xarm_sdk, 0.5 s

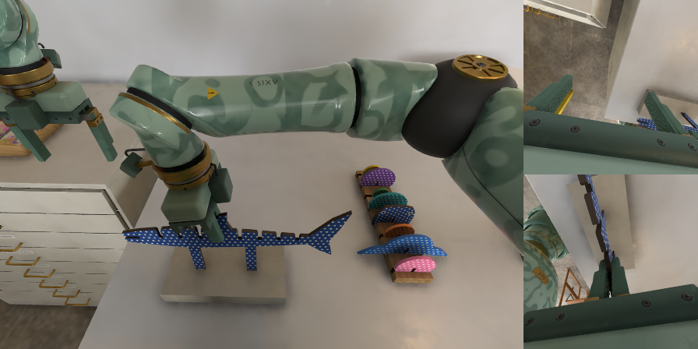R 384 71 148, -5 -17 -98, 100 -3 -4, 6. L 504 327 209, 0 0 -100, 0 -100 0, 110. Base. Head 0 43. Camera 158 0 485, 73 0 -69, 0 -100 0
right.set_servo_cartesian([383.5, 71.4, 147.5, -177.4, 9.8, 88.9])
right.set_gripper_position(44)
left.set_servo_cartesian([503.9, 327.3, 209.0, 180.0, 0.0, 0.1])
left.set_gripper_position(850)
base.move(0.0, 0.0, 0.0)
head.move(-0.1, 43.4)

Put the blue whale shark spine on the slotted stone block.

right.set_servo_cartesian([384.9, 70.9, 142.0, -176.8, 9.6, 89.0])
right.set_gripper_position(0)
left.set_servo_cartesian([504.1, 327.1, 208.8, 180.0, 0.0, 0.0])
base.move(0.0, 0.1, 0.0)
